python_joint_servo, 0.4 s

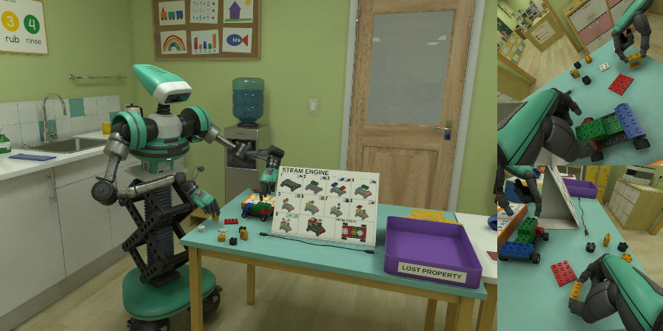R joints 20 35 -42 124 16 -63 67, 437 -23 50, 2 47 -88, 100 -4 0, 15, tips 15 26 124, 16 67 125, 6 45 62, -10 43 56, -22 42 51. L joints 53 36 -34 81 78 -80 -42, 566 170 107, -7 -4 -100, -40 92 -1, 32, tips 15 -14 125, 15 -79 125, 6 -43 75, -10 -41 66, -21 -39 59. Torso joints 220. Base. Camera 1620 -1143 655, -64 73 -23, 75 66 1
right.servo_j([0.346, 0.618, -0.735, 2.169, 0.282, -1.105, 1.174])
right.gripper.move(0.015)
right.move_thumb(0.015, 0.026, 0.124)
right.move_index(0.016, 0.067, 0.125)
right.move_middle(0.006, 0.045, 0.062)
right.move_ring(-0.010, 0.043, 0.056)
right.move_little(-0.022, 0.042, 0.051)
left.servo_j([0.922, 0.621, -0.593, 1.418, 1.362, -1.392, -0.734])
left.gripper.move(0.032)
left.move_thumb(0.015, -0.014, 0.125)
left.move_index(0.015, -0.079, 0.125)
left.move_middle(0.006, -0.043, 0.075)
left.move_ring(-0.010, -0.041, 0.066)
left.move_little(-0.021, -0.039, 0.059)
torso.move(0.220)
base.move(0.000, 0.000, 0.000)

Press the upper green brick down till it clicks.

right.gripper.move(0.000)
right.move_thumb(0.017, 0.046, 0.119)
right.move_index(0.018, 0.048, 0.119)
right.move_middle(0.006, 0.044, 0.063)
right.move_ring(-0.010, 0.044, 0.056)
right.move_little(-0.021, 0.042, 0.051)
left.servo_j([0.983, 0.570, -0.618, 1.279, 1.408, -1.465, -0.927])
left.move_ring(-0.010, -0.041, 0.067)
